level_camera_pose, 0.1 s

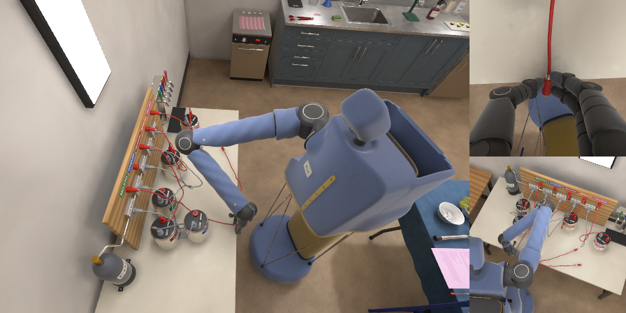R 100 1429 485, -19 98 2, 13 0 99, 9, tips 0 -17 176, 15 13 178, -15 16 178. Base. Camera 1460, 5 82 57, 100 -6 0
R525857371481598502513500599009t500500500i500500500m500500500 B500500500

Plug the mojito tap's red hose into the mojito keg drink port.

R525851371481598502513500599000t500526487i500481491m500479491
